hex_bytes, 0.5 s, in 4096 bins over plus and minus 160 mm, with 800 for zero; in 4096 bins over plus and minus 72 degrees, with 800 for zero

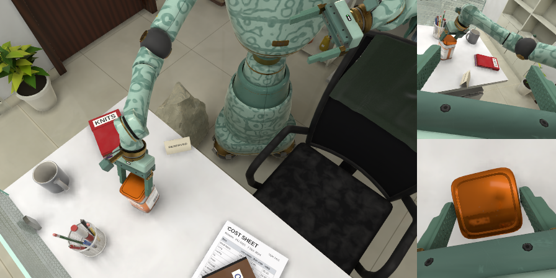R -234 846 334, -12 92 -38, -88 8 47, 81. L 219 536 587, -95 18 -24, -27 -18 95, 110. Camera 977, -2 87 50, 100 2 0

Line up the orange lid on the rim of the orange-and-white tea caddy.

7AD7D683B7A886B7C35B2800801800800800800000
